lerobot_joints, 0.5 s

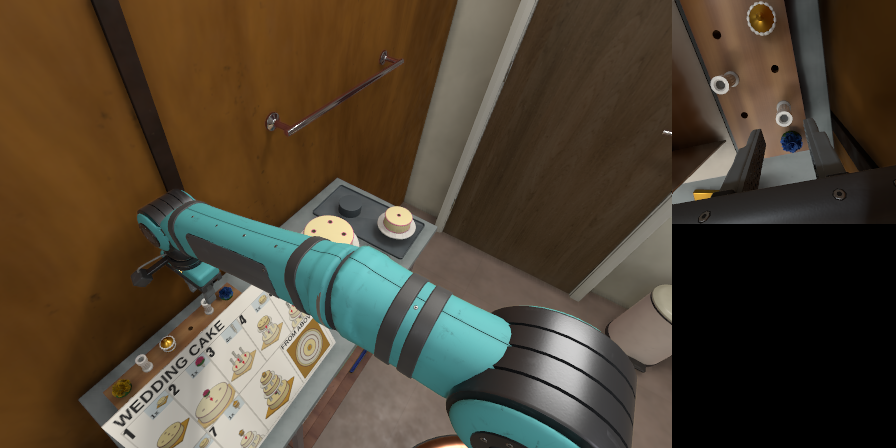R joints 2 16 93 0 71 89, 807 -20 112, 1 0 -100, 100 0 1, 40. Camera 372 174 763, 35 -59 -72, -83 -56 6
{"j1.pos": 1.5, "j2.pos": 15.8, "j3.pos": 92.7, "j4.pos": -0.2, "j5.pos": 70.6, "j6.pos": 88.7, "grip.pos": 37}

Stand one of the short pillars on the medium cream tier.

{"j1.pos": 1.4, "j2.pos": 16.5, "j3.pos": 92.6, "j4.pos": -0.2, "j5.pos": 70.8, "j6.pos": 88.8, "grip.pos": 37}
